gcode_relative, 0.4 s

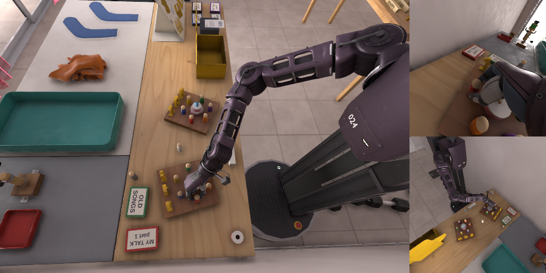R 535 46 58, -6 42 -90, 99 13 -1, 9, tips 13 24 104, 13 53 105, 6 37 53, -8 35 47, -18 35 43. Camera 554 181 775, -10 -46 -88, -99 14 4

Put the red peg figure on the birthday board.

G91 G1 X-0.4 Y0.3 Z-9.3 A0.0 B0.0 C0.0 S0.0
